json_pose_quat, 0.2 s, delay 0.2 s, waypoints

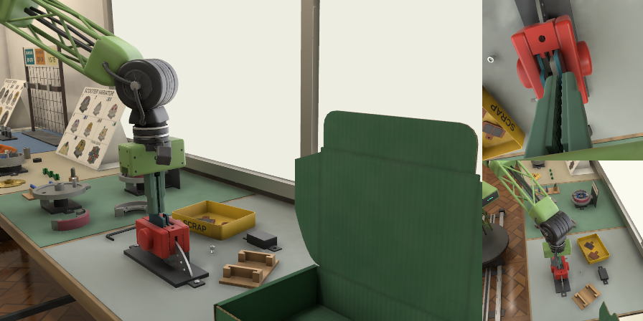R 995 -73 101, 1 0 -100, -68 -73 0, 3. Base. Camera 1285 -922 395, -15 97 -21, 99 15 -2
{"arm": {"position": [0.995, -0.073, 0.101], "rotation": [0.001, -0.931, 0.365, -0.004], "gripper": 0.003}, "base": [0.000, 0.000, 0.000]}

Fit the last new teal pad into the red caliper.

{"arm": {"position": [0.994, -0.073, 0.091], "rotation": [0.003, -0.929, 0.371, 0.001], "gripper": 0.000}, "base": [0.000, 0.000, 0.001]}
